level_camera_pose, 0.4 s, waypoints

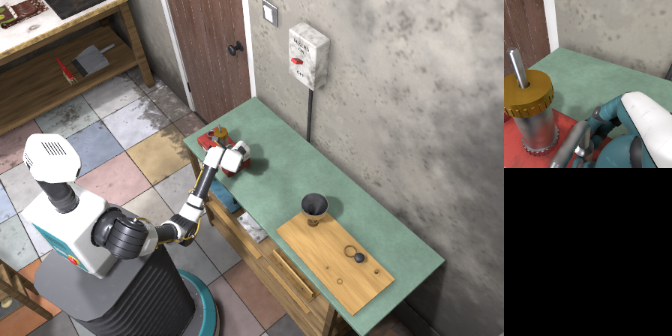R -179 1401 1100, -41 84 37, 67 0 74, 16, tips 14 32 124, 23 63 126, 5 63 125, -10 43 56, -22 42 51. Base. Camera 1496, -6 81 59, 100 7 0
R455850525459584537567500574016t500500500i500500500m500500500r500500500l500500500 B500500500

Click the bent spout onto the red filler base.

R455855525459584537567500574001t504529488i497482493m501486494
